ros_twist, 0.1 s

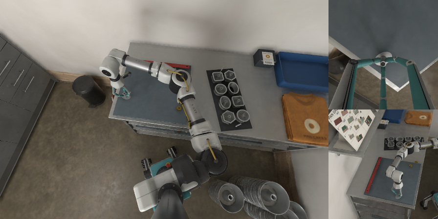R 636 55 44, 0 0 -100, -94 33 0, 14, tips 0 -14 199, 11 6 200, -12 7 199. Base. Camera 120 -25 913, 33 -14 -93, -38 -92 0

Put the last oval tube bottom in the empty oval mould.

twist: {linear: {x: 0.000, y: 0.000, z: 0.000}, angular: {x: 0.00, y: 0.00, z: 0.00}}
gripper: {position: 0.000}
thumb: {thumb_x: 0.000, thumb_y: 0.000, thumb_z: 0.000}
index: {index_x: 0.000, index_y: 0.000, index_z: 0.000}
middle: {middle_x: 0.000, middle_y: 0.000, middle_z: 0.000}
cmd_vel: {linear: {x: 0.000, y: 0.000}, angular: {z: 0.00}}
